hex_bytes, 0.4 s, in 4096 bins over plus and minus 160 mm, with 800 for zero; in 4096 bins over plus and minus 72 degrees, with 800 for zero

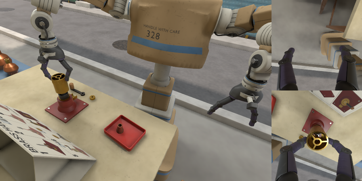R -313 384 560, 0 100 0, -100 0 4, 51, tips 0 -33 145, 0 35 146. L 392 412 396, 0 100 0, -94 0 33, 126, tips 0 75 146, 0 -74 147. Base. Camera 1368, 4 61 79, 100 -6 0

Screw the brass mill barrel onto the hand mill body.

7FA805938800800800B5B800800800800800800800800800800800800000800800800800800800800800800
